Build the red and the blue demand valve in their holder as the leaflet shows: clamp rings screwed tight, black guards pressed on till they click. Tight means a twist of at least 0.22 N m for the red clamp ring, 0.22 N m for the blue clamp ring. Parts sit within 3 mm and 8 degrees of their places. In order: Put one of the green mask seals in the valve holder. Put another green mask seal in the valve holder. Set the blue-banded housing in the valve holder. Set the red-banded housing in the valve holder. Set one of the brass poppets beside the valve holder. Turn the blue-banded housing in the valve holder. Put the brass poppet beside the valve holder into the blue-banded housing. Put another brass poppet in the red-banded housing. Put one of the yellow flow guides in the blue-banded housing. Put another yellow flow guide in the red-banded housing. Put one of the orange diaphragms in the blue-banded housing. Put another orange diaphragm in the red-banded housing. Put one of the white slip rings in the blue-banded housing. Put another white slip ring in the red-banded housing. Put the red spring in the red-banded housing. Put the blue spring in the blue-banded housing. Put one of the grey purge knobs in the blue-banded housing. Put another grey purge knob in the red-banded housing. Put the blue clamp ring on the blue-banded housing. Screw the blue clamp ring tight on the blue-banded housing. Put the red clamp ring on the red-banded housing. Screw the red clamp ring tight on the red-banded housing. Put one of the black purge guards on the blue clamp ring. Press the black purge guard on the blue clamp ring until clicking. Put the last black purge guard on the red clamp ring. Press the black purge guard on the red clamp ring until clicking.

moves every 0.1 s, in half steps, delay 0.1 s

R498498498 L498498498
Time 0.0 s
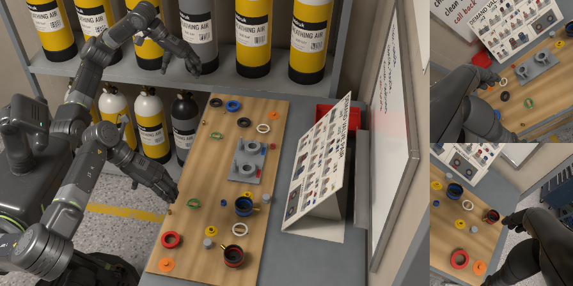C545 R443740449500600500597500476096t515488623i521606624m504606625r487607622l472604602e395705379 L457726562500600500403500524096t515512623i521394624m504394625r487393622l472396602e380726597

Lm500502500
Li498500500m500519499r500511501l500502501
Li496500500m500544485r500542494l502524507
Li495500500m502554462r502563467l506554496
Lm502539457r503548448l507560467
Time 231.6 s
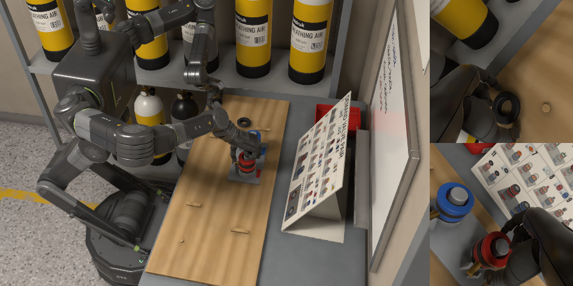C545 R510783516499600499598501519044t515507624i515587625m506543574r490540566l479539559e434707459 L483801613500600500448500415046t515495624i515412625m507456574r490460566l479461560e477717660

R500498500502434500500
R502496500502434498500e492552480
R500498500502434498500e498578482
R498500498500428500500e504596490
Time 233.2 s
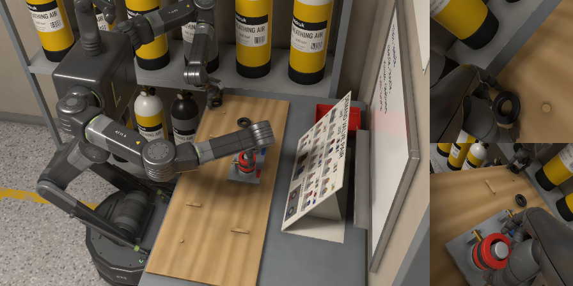C545 R510782516500600500478500598044t515507624i515587625m506543574r490540566l478539559e446735471 L483801613500600500448500415046t515495624i515412625m507456574r490460566l479461560e477717660

Rt500505500i500494500
R498498500500502500500t500510500i500489500
R498498500500504500500t500502500i500497500
R498498500500506500500t500507500i500494500m500500498r500500498l501500499
R498498500500514500500t501511499i501489499m500500497r500500497l501500497
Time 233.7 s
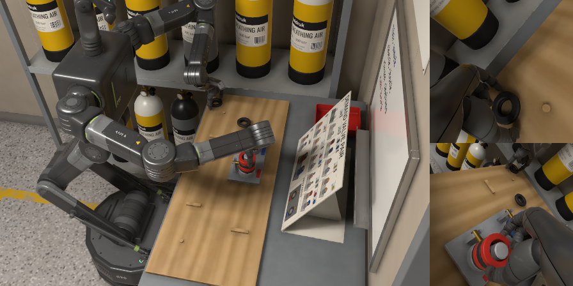C545 R510782516500600500479500598034t515513625i515581626m506543574r490540566l478539559e446735471 L483801613500600500448500415046t515495624i515412625m507456574r490460566l479461560e477717660

R498500498500526500500t501513498i501487498m500500497r500500497
R498500498498548500500t501515498i501485498m500500497r500500497l501500497
R498502498498574498500i501485498m500500497r500500497
R496502498500592498500m500500497r500500497l500501498
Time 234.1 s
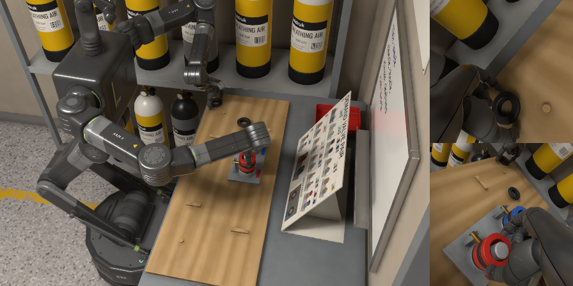C545 R510783516499600499498501600031t515515624i515579625m506543571r490540562l479539556e442735466 L484801613500600500448500415046t515495624i515412625m507456574r490460566l479461560e477717660

R496502498500600498500m500500497r500500497l500500498
R498502498500600500500m500500497l500500498
R498502500500600500500m500500497r500501497l500501498
R498502500500602500500
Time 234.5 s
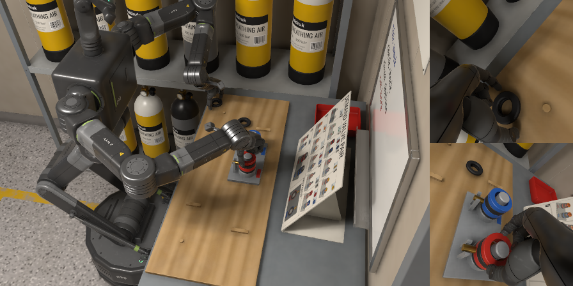C545 R510783516500600499559501581031t514515624i515579625m506543567r490540559l479539553e432733455 L483801613500600500448500415046t515495624i515412625m507456574r490460566l479461560e476717660

R496502498500602500500m500501498l500501499
R498502498500600500500t502514498m500501498r499501499l500501499
R498502500498602500500
R498502500498602500500
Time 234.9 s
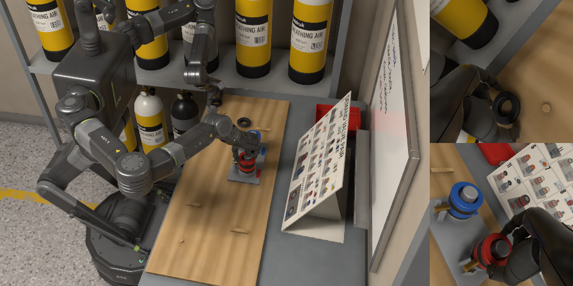C545 R510783516499600501597501524031t514516624i515579625m506544564r490541557l478541552e431729453 L483801613500600500448500415046t515495624i515412625m507456574r490460566l479461560e477717660

R498502498498602500500m500501499r500502499
R498502498498602500500
R498502498498602502500
R498502498498600502500
